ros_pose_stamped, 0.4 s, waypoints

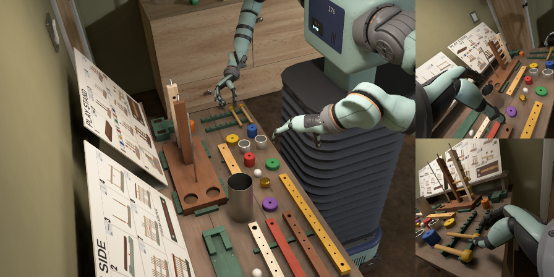R 322 -214 42, 1 89 -45, 100 -1 0, 28, tips 13 19 105, 18 60 106, 3 59 105. L 326 313 262, 2 -31 -95, -88 45 -16, 81, tips 13 10 103, 18 -89 104, 3 -90 105. Base. Camera 691 941 882, -18 -75 -64, -95 30 -9
right_pose: {position: {x: 0.3222, y: -0.2139, z: 0.0422}, orientation: {x: -0.605, y: -0.601, z: -0.372, w: 0.367}}
right_gripper: {position: 0.0277}
right_thumb: {thumb_x: 0.0126, thumb_y: 0.0191, thumb_z: 0.1046}
right_index: {index_x: 0.0180, index_y: 0.0596, index_z: 0.1055}
right_middle: {middle_x: 0.0031, middle_y: 0.0591, middle_z: 0.1051}
left_pose: {position: {x: 0.3265, y: 0.3126, z: 0.2617}, orientation: {x: 0.504, y: -0.850, z: 0.139, w: 0.070}}
left_gripper: {position: 0.0806}
left_thumb: {thumb_x: 0.0127, thumb_y: 0.0103, thumb_z: 0.1033}
left_index: {index_x: 0.0178, index_y: -0.0891, index_z: 0.1042}
left_middle: {middle_x: 0.0034, middle_y: -0.0896, middle_z: 0.1052}
base: {forward: 0.0000, left: 0.0000, turn_left: 0.000}

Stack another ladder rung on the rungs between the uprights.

right_pose: {position: {x: 0.3231, y: -0.1951, z: 0.0229}, orientation: {x: -0.605, y: -0.601, z: -0.372, w: 0.367}}
right_gripper: {position: 0.0276}
right_thumb: {thumb_x: 0.0126, thumb_y: 0.0185, thumb_z: 0.1046}
right_index: {index_x: 0.0180, index_y: 0.0592, index_z: 0.1056}
right_middle: {middle_x: 0.0030, middle_y: 0.0590, middle_z: 0.1051}
left_pose: {position: {x: 0.3267, y: 0.3126, z: 0.2616}, orientation: {x: 0.504, y: -0.850, z: 0.139, w: 0.070}}
base: {forward: 0.0001, left: 0.0000, turn_left: 0.000}
